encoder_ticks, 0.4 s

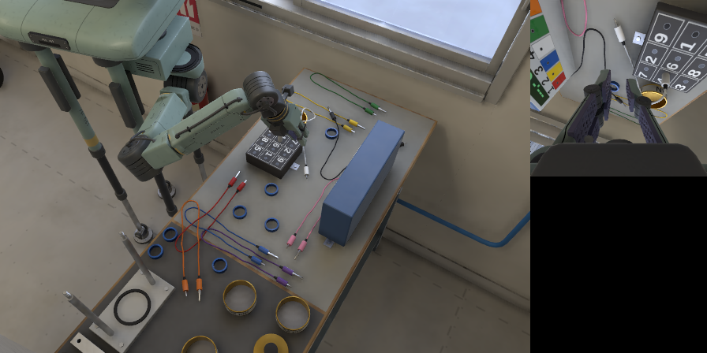R joints 87 98 -56 112 118 -92 127, 629 -131 1038, 30 32 -90, -95 10 -29, 21. Torso joints 591. Base. Camera 808 -895 1963, -20 54 -82, 95 31 -3
3037,3163,1414,3319,3395,1000,3498,21,591,0,0,2048

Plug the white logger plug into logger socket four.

2937,3225,1338,3240,3347,915,3384,21,591,0,0,2048
